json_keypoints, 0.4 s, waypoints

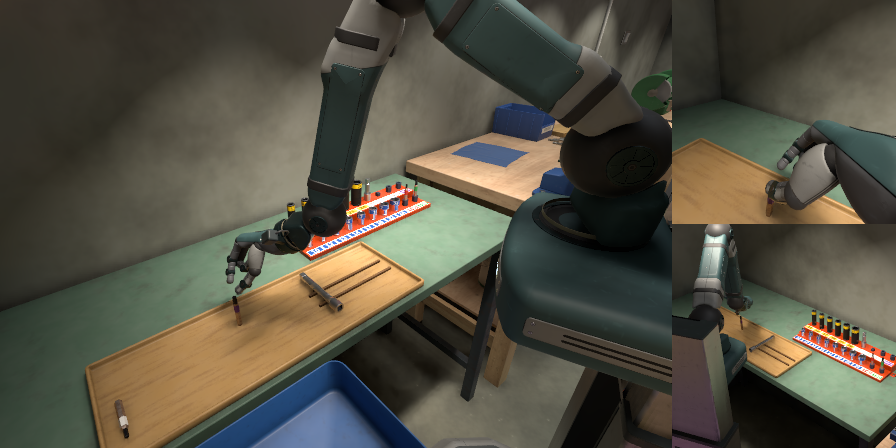R 601 172 114, 27 50 -83, 94 -33 10, 10, tips 16 28 124, 16 62 124, 7 44 72. Base. Camera 147 557 554, 44 -75 -49, -87 -49 -3
{"arm": {"points": [568.7, 112.3, 213.7, 586.5, 176.8, 113.0, 614.6, 166.8, 116.0], "thumb": [15.5, 27.6, 123.5], "index": [15.6, 61.5, 124.0], "middle": [6.6, 43.6, 71.8]}, "base": [0.0, 0.0, 0.000]}

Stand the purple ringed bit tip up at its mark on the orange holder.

{"arm": {"points": [577.5, 119.8, 222.1, 585.9, 175.8, 115.2, 615.3, 167.8, 117.7], "thumb": [15.5, 27.5, 124.9], "index": [15.6, 66.5, 125.5], "middle": [6.6, 43.6, 74.6]}, "base": [0.1, 0.0, 0.001]}
